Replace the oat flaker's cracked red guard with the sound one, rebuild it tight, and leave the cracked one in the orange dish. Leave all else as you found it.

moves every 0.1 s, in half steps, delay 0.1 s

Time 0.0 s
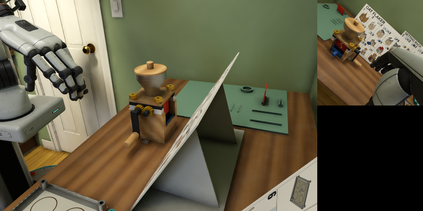C527 R426559401499600500596501473136t521485675i530648677m506649678r482650673l460647646e332484486

hold
R498500500
R498500498
R496498499 B501501500
R495498497 B502502500
R495500497 B502503500
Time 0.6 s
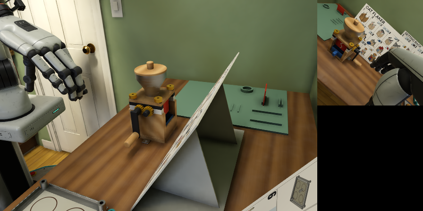C527 R426559401499600500596501474136t521485675i530648677m506649678r482650673l460647646e332484486

R493500495 B502504500
R489498495 B503504500
R489498493 B504505500
R489500491 B504506500
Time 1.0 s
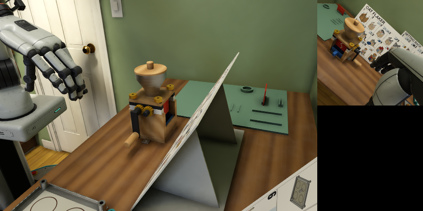C527 R426559401500600500596501474136t521485675i530648677m506649678r482650673l460647646e334484488

R489500491 B504506500
R487498492 B505506500
R486500488 B505507500
R484500488 B506508500
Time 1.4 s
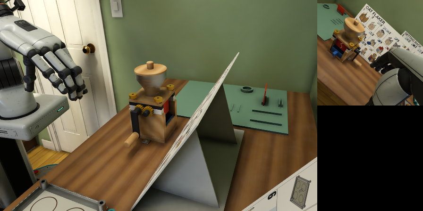C527 R426559401500600500596500474136t521485675i530648677m506649678r482650673l460647646e337484490

R482500488 B506508500
R482498488 B506509500
R480500487 B507509500
R482498486 B507510500
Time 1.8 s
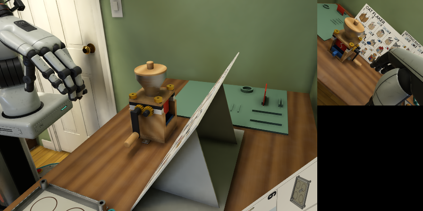C527 R426559401500600500596500474136t521484675i530648677m506649678r482650673l460647646e340484492

R479500483 B508510500
R478500485 B508511500
R477500483 B508511500
R477498483 B508512500
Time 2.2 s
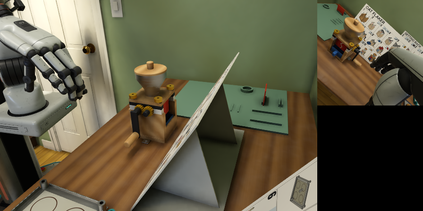C527 R426559401500600500596500474136t521484675i530648677m506649678r482650673l460647646e346484495

R477498481 B509512500
R477500483 B509512500
R475500481 B509512500
R473500482 B509513500
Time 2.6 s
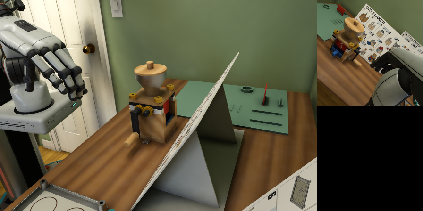C527 R426559401500600501596500474136t521484675i530648677m506649678r482650673l460647646e351484498

R473500480 B510513500
R473500482 B510513499
R473500480 B510514499
R473500480 B510514500
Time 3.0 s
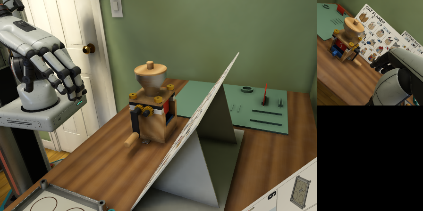C527 R426559401500600501596500473136t521484675i530648677m506649678r482650673l460647646e358484500

R473498480 B510514500
R473498480 B510514500
R473500480 B510514500
R473500480 B510514500
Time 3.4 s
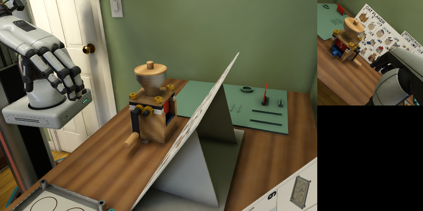C527 R426559401500600501596500473136t521484675i530648677m506649678r482650673l460647646e364484503

R471500478 B510514500
R471500480 B510514500
R473500482 B510514500
R473500480 B510514500
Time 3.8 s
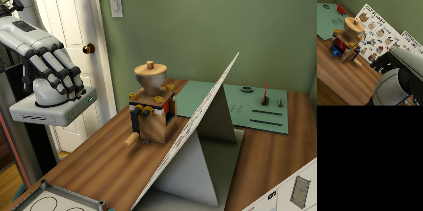C527 R425559401500600501596500474136t521484675i530648677m506649678r482650673l460647646e371485504

R473498480 B510514500
R473498480 B510514500
R475500481 B510513500
R475500481 B510513500
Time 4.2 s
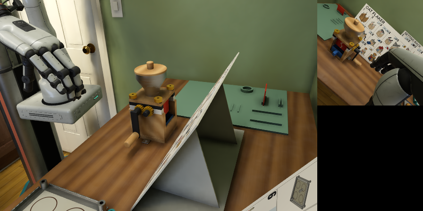C527 R426559401500600500596500474136t521484675i530648677m506649678r482650673l460647646e377485506

R475500481 B510513500
R475500483 B509512500
R475500483 B509512500
R477498483 B508512500
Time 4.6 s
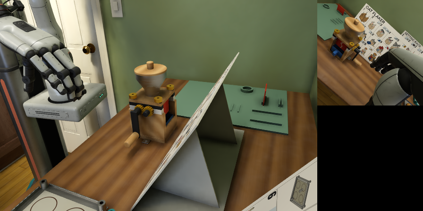C527 R425559401500600501596500473136t521484675i530648677m506649678r482650673l460647646e382485506

R477498483 B508512500
R475500483 B508511500
R480500485 B508511500
R480500487 B508510500
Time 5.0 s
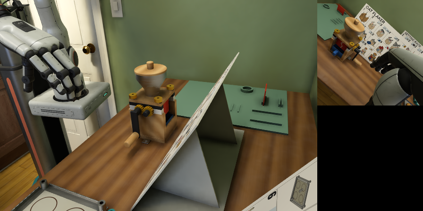C527 R425559401500600501596500473136t521484675i530648677m506649678r482650673l460647646e387486507

R482500488 B507510500
R482498486 B507509500
R482498488 B507509500
R484500488 B506508500
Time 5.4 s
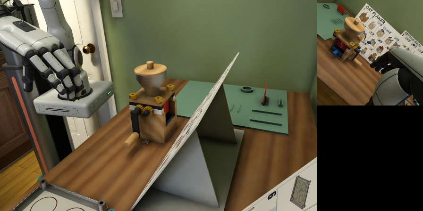C527 R425559401500600500596500473136t521484675i530648677m506649678r482650673l460647646e390486507

R486500490 B505508500
R486498490 B505507500
R487498492 B505507499
R489500493 B505506499
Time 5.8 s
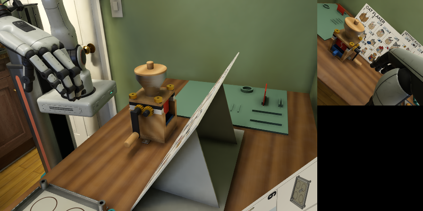C527 R425559401500600501596500473136t521484675i530648677m506649678r482650673l460647646e393487507

R489500495 B504505500
R491498493 B503505500
R493498495 B503504500
R494498499 B503503500
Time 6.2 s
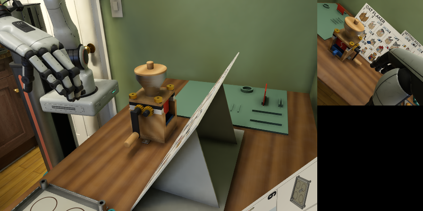C527 R425559401500600501596500473136t521484675i530648677m506649678r482650673l460647646e395488507

R495500497 B502503500
R496500499
B501501500
R498498500
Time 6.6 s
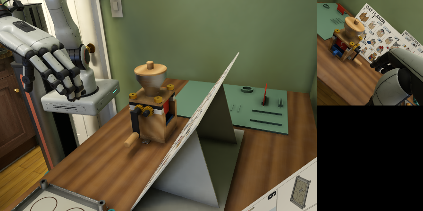C527 R425559401500600501596500473136t521484675i530648677m506649678r482650673l460647646e396488507

hold
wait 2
R500498502
Re500506500
Re500514500
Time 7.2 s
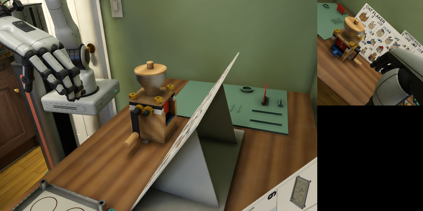C527 R425559401500600501596500473136t521484675i530648677m506649678r482650673l460647646e396488507

Re500522502
Re500524500
hold
hold
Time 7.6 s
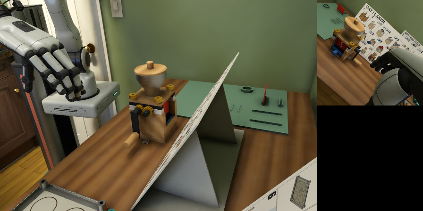C527 R425559401500600501596500473136t521484675i530648677m506649678r482650673l460647646e396492507

hold
hold
hold
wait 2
Ri501500500m501500500r500485502l500497502
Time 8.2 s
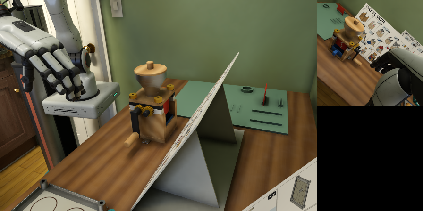C527 R425559401500600501596500473136t521484675i530648677m506649678r482650673l460647646e396492507

Ri503500500m502500500r501441491l502469509
Rm503500500r502416458l509424494
Ri503501500r503428424l511413455
Rr501466433l506444432
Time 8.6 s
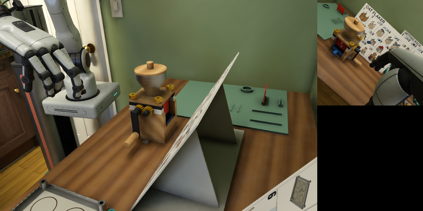C527 R425559401500600501596500473136t521485675i533648677m508649678r484574648l466590651e396492507

Rr501493469l502483451
Rr501500496l501501481
Ri500499500r501501496l501502494
R500486502t500506502i500495501m500494500l501501494
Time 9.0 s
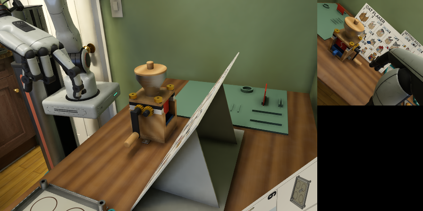C527 R425559401500600501596500473136t521484675i534648677m509649678r486556599l470554590e396492507

R502464502t500510502i500495501m500489500l500501496
R511442507i500499499m500495500
R526428512500502500500t500504500i500504498m500495500
R552438523t500501499
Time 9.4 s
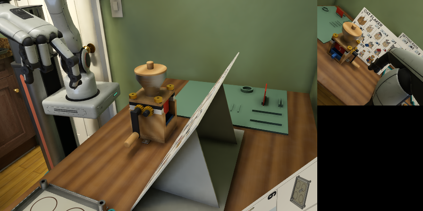C527 R427550402500600501596500473123t522494677i533636681m509641678r486557594l470555585e396492508

R579462533500504500500
R594482539500506500500
R601492542500506498500t500505501i501508498m500497500l500500499
R599498542500506498500t500515502i500503499m500492500r500501497l500501497
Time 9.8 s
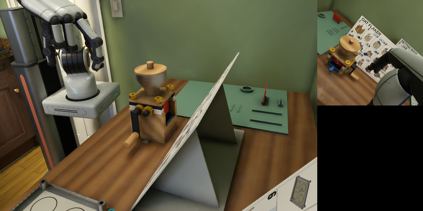C527 R444543409499600501595501469122t522494676i533636681m509639678r486557594l470555585e399491514

R599498540498506498500t500499500i501505498m501500500r500500501l501500500
R601498540498506498500t500495499m500503500r500500501l501500501
R601500542499506496500i500500499m500505500
R599500542499506496500i500498499
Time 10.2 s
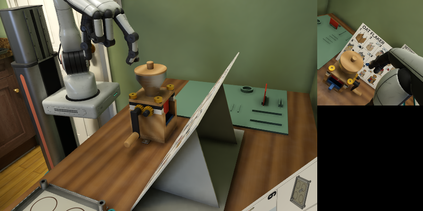C527 R466543417499600501594502465122t522496677i534642679m509638678r486557594l470556585e401490520

R599498542497506496500t500502501i500501500m500499500
R593498539498506498500t499500500i500499500m500501500
R582500535500504498500t500499500m500501500
R569500529499504496500t500499500m500501500
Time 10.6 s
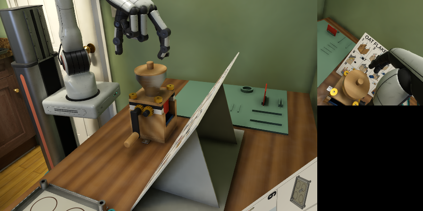C527 R486542425498600500592502460122t521496677i534640679m509638678r486557594l470556585e403490522

R551500521
R532498514
R511500507
hold
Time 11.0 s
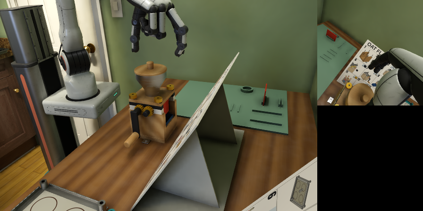C527 R496542429499600500591501459122t521495677i533639679m509639678r486557594l470556585e405490521

R498500500
hold
R496510499
R490526497
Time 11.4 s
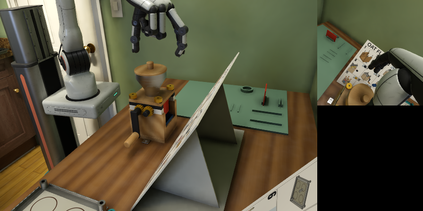C527 R496543429500600500591500459122t521495677i533639679m509639678r486557594l470556585e404490521

R487542494
R485550494
R485554494
R485550494
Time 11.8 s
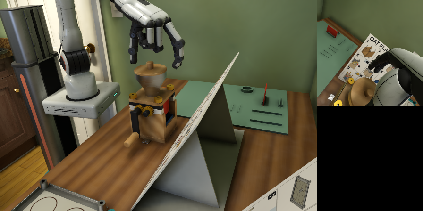C527 R493553428500600500591500459122t521495677i533639679m509639678r486557594l470556585e404490522

R485544494
R489532495
R494518499
hold
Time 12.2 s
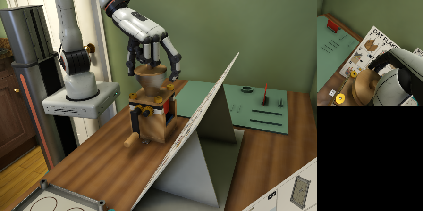C527 R491561426500600500591500459122t521495677i533639679m509639678r486557594l470556585e403490522

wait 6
R498498502
hold
hold
Rt500499500i500501500
